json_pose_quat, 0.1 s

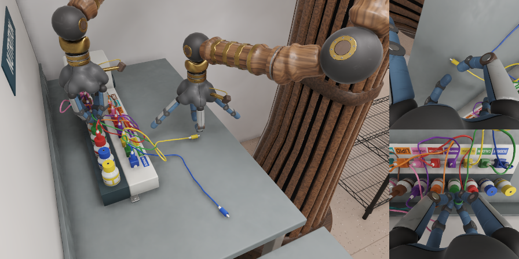R 753 -159 1020, 1 0 -100, 77 64 1, 0, tips 0 -10 178, 11 1 179, -1 9 178, -9 0 180. L 437 -69 925, 0 0 -100, 34 94 0, 26, tips 0 23 163, 146 0 158, 0 -23 163, -146 0 158. Base. Camera 861 629 1562, -40 -67 -63, -86 51 1
{"right": {"position": [0.753, -0.159, 1.020], "rotation": [0.003, 0.425, 0.905, 0.004], "gripper": 0.000, "thumb": [0.000, -0.010, 0.178], "index": [0.011, 0.001, 0.179], "middle": [-0.001, 0.009, 0.178], "ring": [-0.009, 0.000, 0.180]}, "left": {"position": [0.437, -0.069, 0.925], "rotation": [0.002, -0.171, -0.985, 0.000], "gripper": 0.026, "thumb": [0.000, 0.023, 0.163], "index": [0.146, 0.000, 0.158], "middle": [0.000, -0.023, 0.163], "ring": [-0.146, 0.000, 0.158]}, "base": [0.000, 0.000, 0.000]}

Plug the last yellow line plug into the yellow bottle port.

{"right": {"position": [0.752, -0.159, 1.016], "thumb": [0.000, 0.010, 0.166], "index": [-0.020, 0.000, 0.158], "middle": [0.000, -0.020, 0.158], "ring": [0.022, 0.000, 0.157]}, "left": {"position": [0.438, -0.070, 0.925], "rotation": [0.001, -0.137, -0.991, -0.004], "ring": [-0.146, 0.000, 0.157]}}
